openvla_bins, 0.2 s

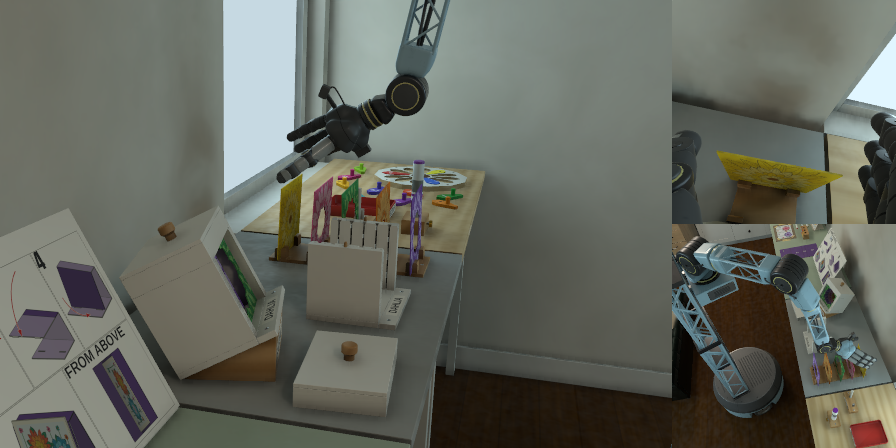R -87 -136 1640, -83 45 33, 14 -40 91, 152, tips 0 -95 175, 30 93 177, 0 93 177, -30 93 177. Camera 533, 4 -96 -27

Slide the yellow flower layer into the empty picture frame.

127 129 129 128 128 128 255 128 128 128 128 128 128 128 128 128 128 128 128
